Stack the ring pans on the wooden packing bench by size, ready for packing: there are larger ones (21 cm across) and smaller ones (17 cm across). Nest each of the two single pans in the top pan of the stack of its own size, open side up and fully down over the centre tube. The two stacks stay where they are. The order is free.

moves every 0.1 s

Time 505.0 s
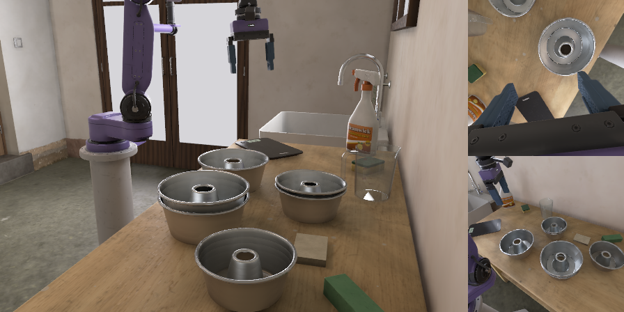C517 R511520528508599494402507480094e440469520

R500500500500500500460
R501503493499499501460
R502509482498497501460
R503515469496495502500
R504520458493493504460
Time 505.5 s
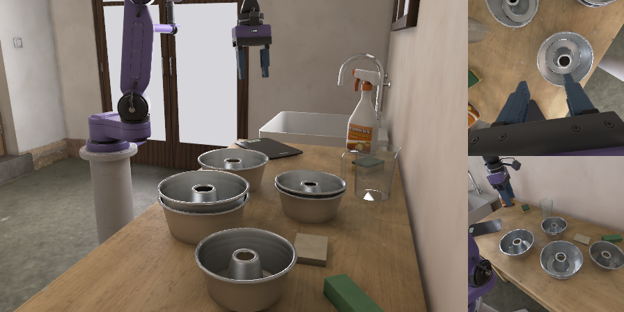C517 R512525518506599490403503474040e441469518

R505522451492492505484
R504523449491491506500
R504524449490490506500
R505524450490489506500
R505523449490488506500
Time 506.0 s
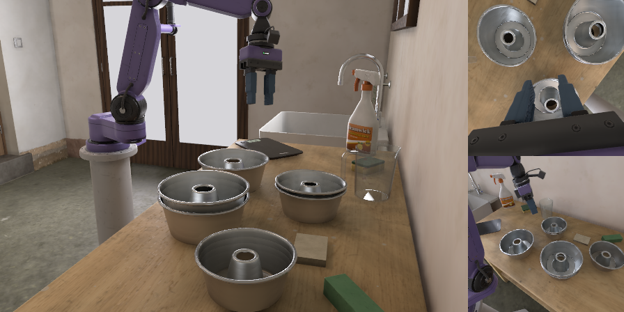C517 R515538490498596473411486457038e449472513

R505523449489488507500
R505523450489488507500
R505523450489488506500
R505524449489488506500
R505524450489488507500
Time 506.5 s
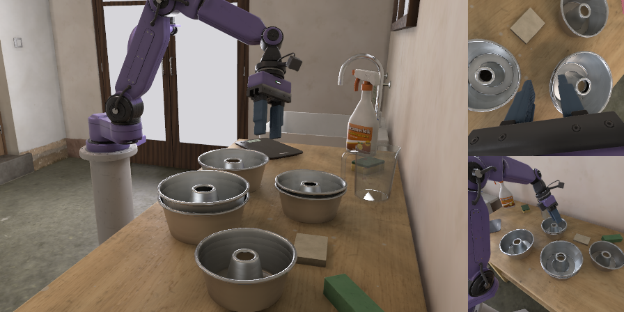C517 R517551462494588454426465443038e458477505

R505524450489489506500
R506524451489489505500
R506524451490489506500
R506524452491490506500
R505526452491491505500
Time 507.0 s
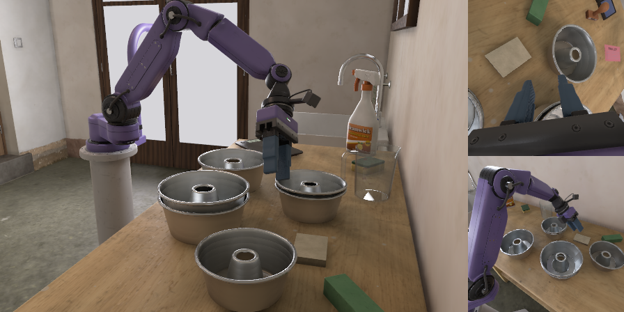C517 R520564437494579438442447438038e468486494

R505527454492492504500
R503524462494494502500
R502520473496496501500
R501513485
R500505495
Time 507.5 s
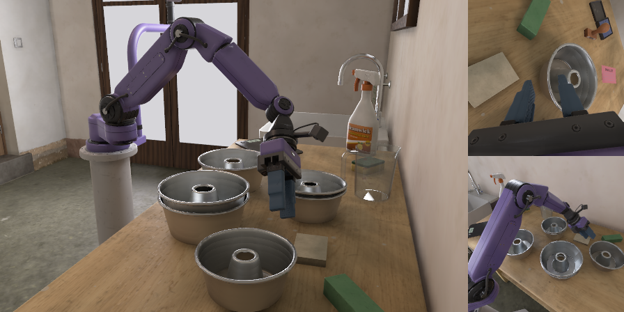C517 R521576419497572431451439438038e474495484

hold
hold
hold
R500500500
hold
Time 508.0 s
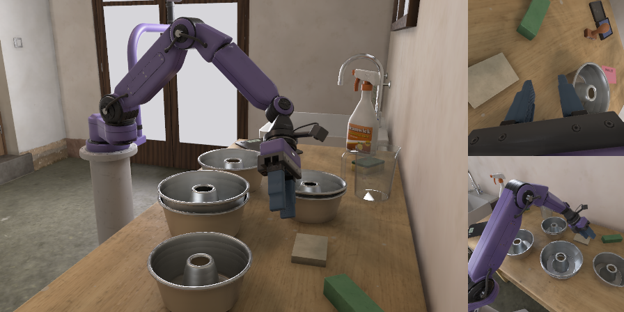C517 R521576420497572431451439438038e473495484

hold
R499500499
R492496495499503499500
R483491490498507497500
R475491485498511495500
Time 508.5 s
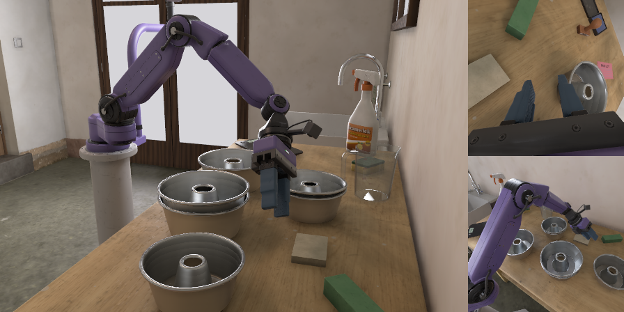C517 R516573417495571430445439443038e471494483

R471495482497513494500
R475504484497510495500
R484511491499506498500
R492509496
R498503498500501500500
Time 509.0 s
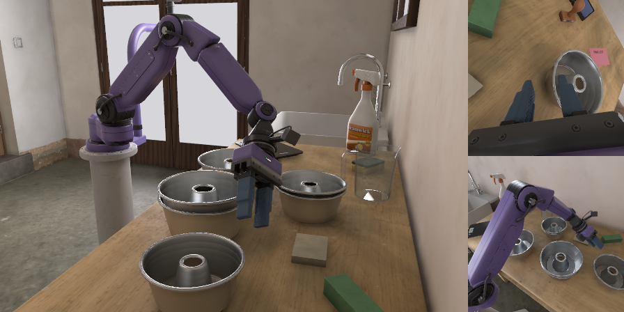C517 R506576411489569429434441453038e468494479

R500500500
hold
R499501500
R494505495
R487510490e492505491
R484515489
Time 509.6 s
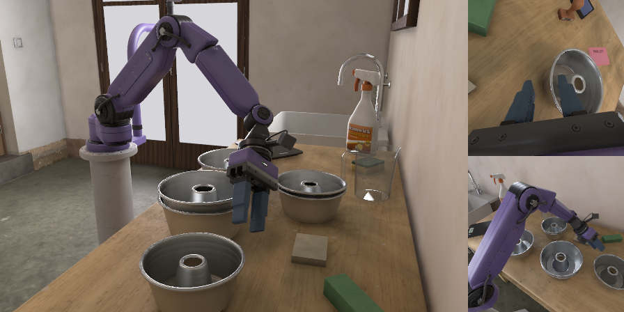C517 R504577409489569429434441453038e466495477

R486518489
R488519491
R490516493
R494509496
hold
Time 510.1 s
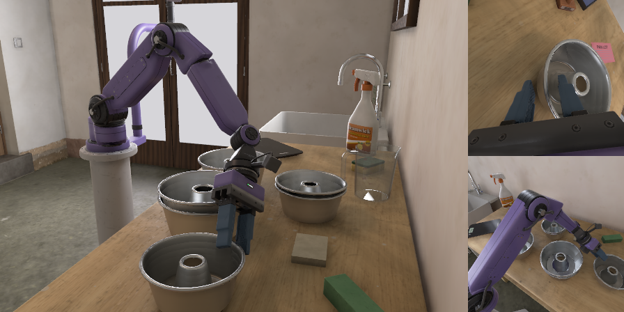C517 R497586404489569429434441453038e465499472

hold
R500500501500500500493
hold
hold
hold
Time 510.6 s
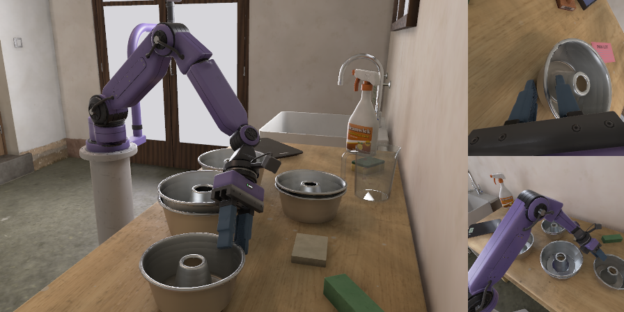C517 R497586404489569429434441453031e465499472

R500500499500500500493
hold
R500500500500500500493
hold
R500500500500500500493
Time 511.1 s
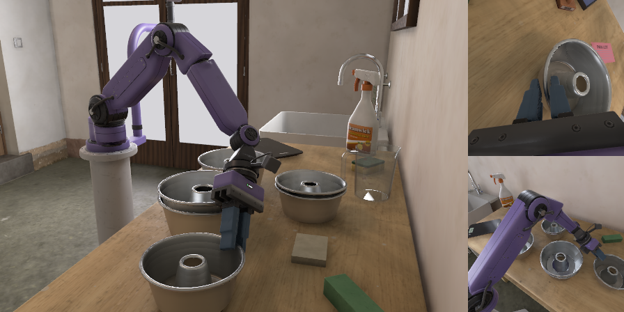C517 R497586404489569429434441453012e465499472

hold
R500500500500500500496
hold
R500500500500500500496
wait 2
R500488500499500501500
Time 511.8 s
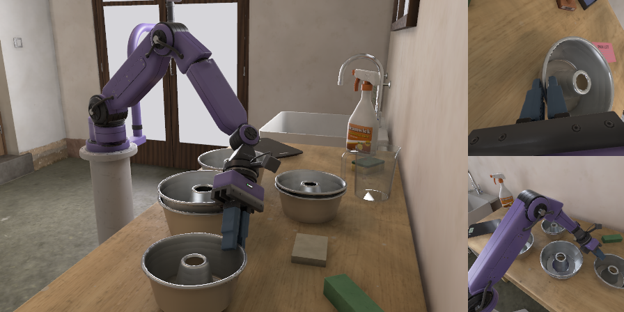C517 R497586404489570429434442452011e465498472

R500474500
R502460502499498501500
R504451505500495500500
R505447509500493500500
R508448513499492501500
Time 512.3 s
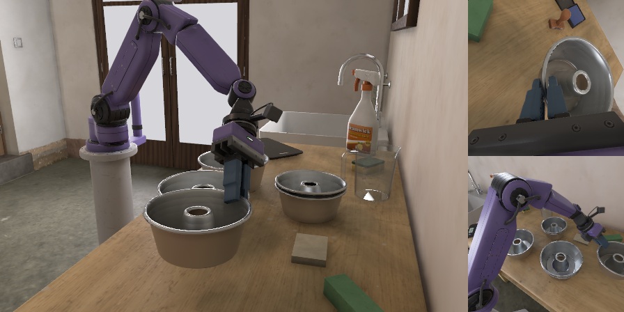C517 R499562407495570429438442447011e457486479

R512451519499490501500
R514454524500490500500
R517457529500489500500
R520460533500489500500
R520465536500489500500
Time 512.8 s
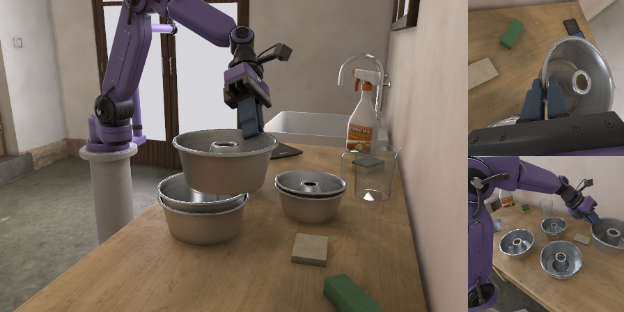C517 R508538423510571430449443435011e448476492

R522469539499488500500
R523474541499488501500
R524478544500488500500
R525482546500488500500
R526486547500488500500e499498512
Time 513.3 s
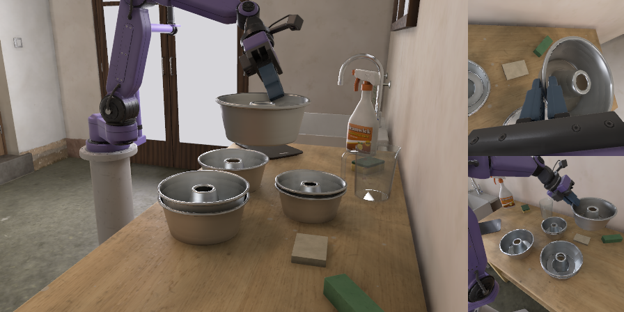C517 R522526447526571435465444425011e444472503

R526491548500488500500
R525497547500488500500
R526503548500488500500
R526508548500488500500
R525515546500489500500
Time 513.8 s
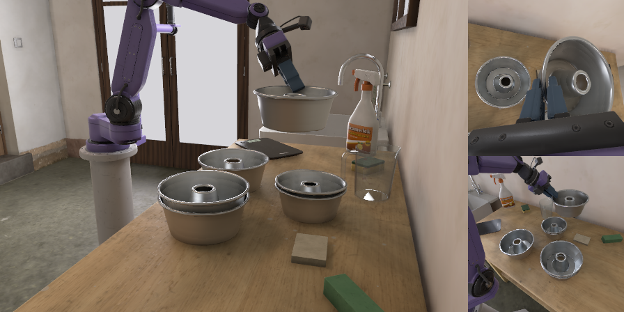C517 R536527473540572443483445418011e447472510

R523521544500490500500
R521529540500490499500
R518537534500490499500
R513543526500491500500
R509544518499493500500
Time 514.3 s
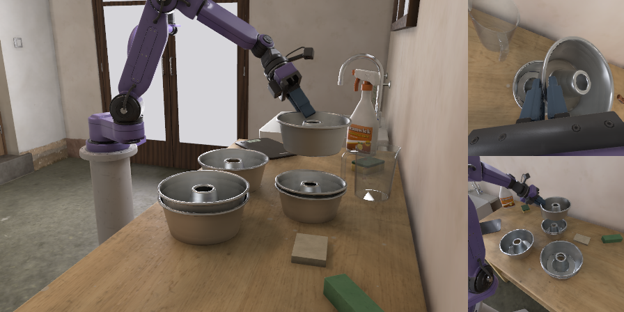C517 R546547492550572452498446416011e456475515

R505538510499495500500
R501528504
R500514500
hold
R500498500500500500500
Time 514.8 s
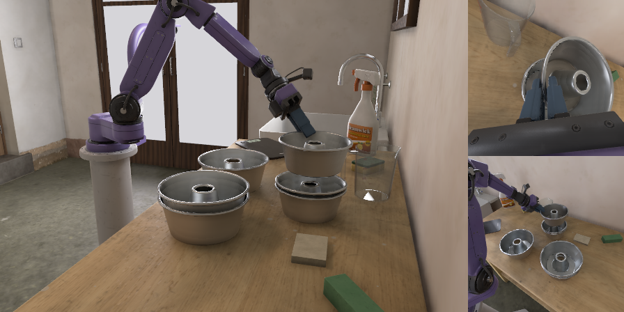C517 R547557494551572454500446416011e462478516

hold
R500499500498500500500
hold
hold
R499508500501500500500
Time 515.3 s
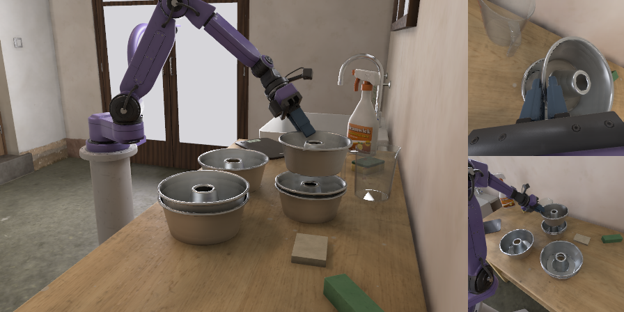C517 R547557494551572453501445416011e462478516

R498518500502500499500
R498525501502500499500
R499527501502500499500
R500524500
R500519500500500500500
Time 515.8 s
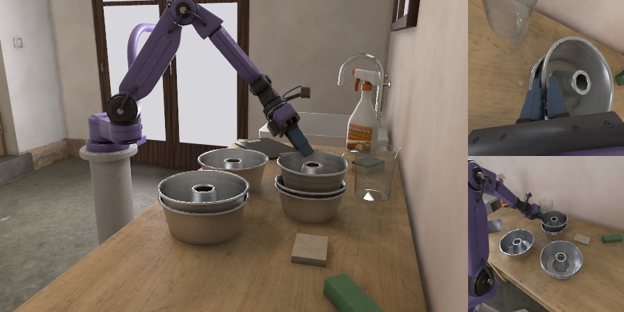C517 R546571494552573457500449414011e467482515

R499515501
R500513500500500500515
R500508500
R500501500500500500500
hold
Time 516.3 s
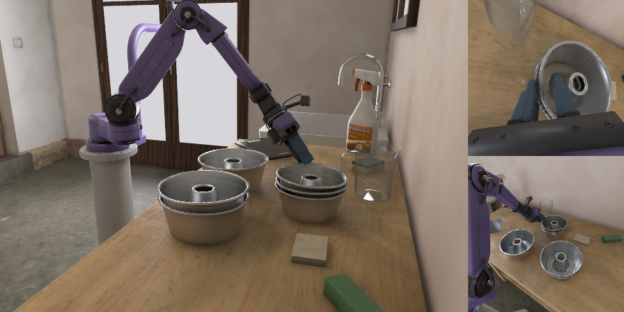C517 R546575494552574457500450413026e470484515

hold
hold
R499491506
R498481514500500500512
R489479525499500500500
R479483533
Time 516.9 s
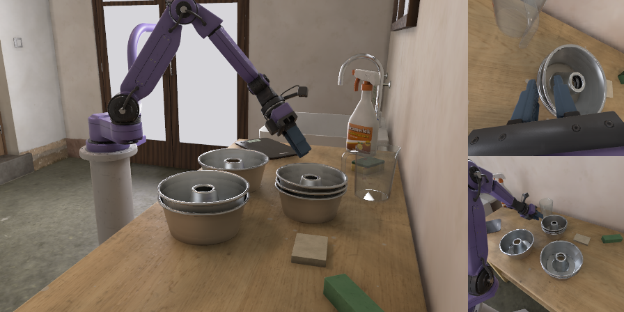C517 R544569500552573457500449414035e466480518

R472489539499499500500e477490515
R468494541498499500500
R466497541498500501500
R465499541498500501500
R465501541498500500500
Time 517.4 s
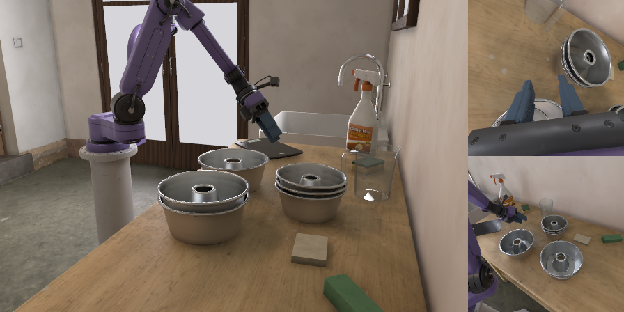C517 R527565522553572455501446416038e455475527

R464503541498499500500
R464504540498499501500
R464506540498500501500
R464509539498500501500
R466511536
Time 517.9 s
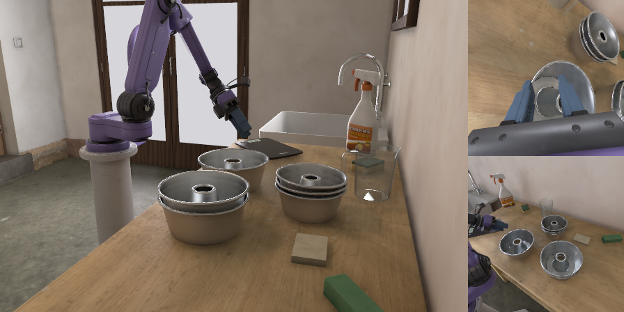C517 R507568544553570453502443418038e450474540

R474514527499500500500
R483515516
R492510507
hold
hold
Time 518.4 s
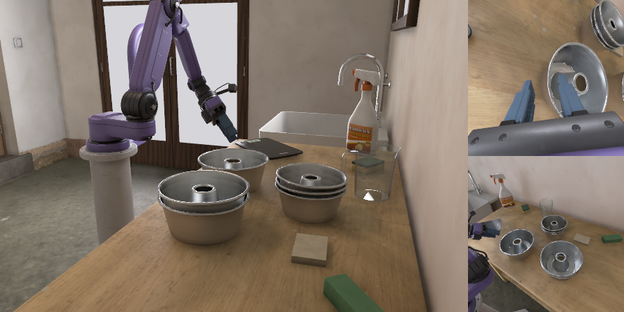C517 R499573552553570452502442418038e450476549

R500500500
R500501499
R500506496
R500512491
R501516488
R501518487e506509502
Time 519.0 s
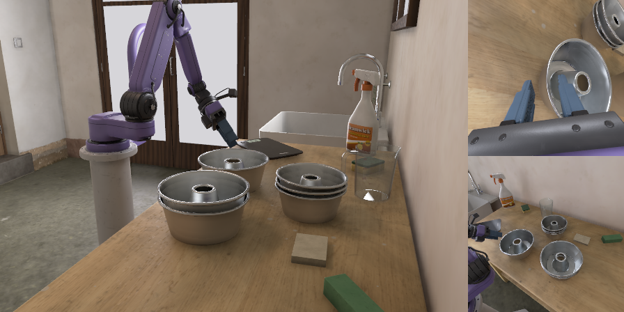C517 R499578549553570452502442418038e452478550

R501516488
R501513490
R500507495
hold
R500500500
R500500500500500500462
hold
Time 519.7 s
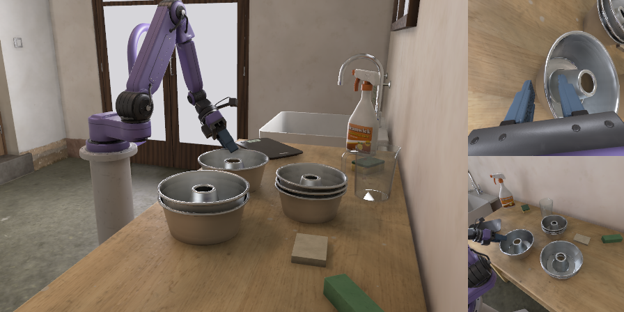C517 R499583545553570452502442418038e455481551

hold
hold
hold
hold
hold
hold
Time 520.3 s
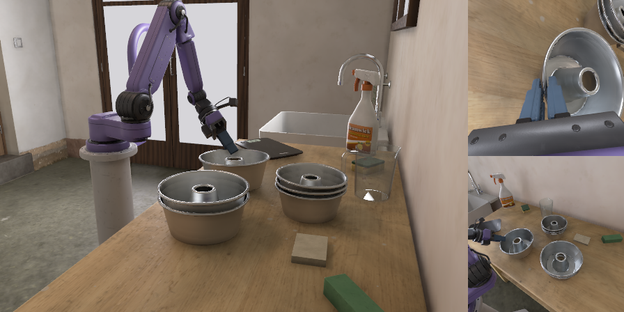C517 R499583545553570452502443418011e455481551

R500488499
R500476499
R501464496499502500500
R502456491499505500500
R502454482500507500500
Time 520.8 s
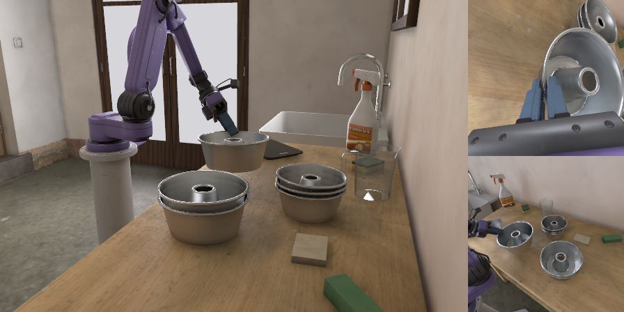C517 R500566542550570450499443418011e448473539

R503456474500509499500
R504461467500510499500
R504465462500511499500
R503469458500511499500
R502473456499511500500
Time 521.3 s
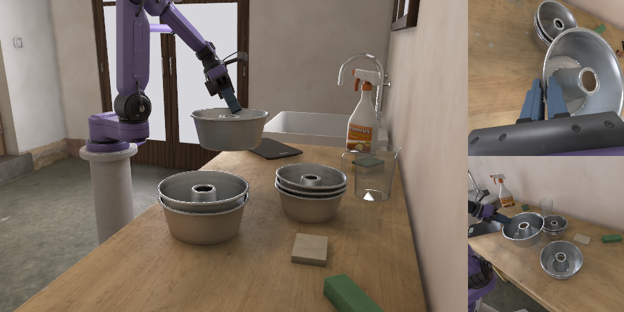C517 R501546522540571442482444419011e436469520

R500478454499512500500
R498481452500512499500
R496485450500512499500
R495489450500512499500
R493495450500511499500
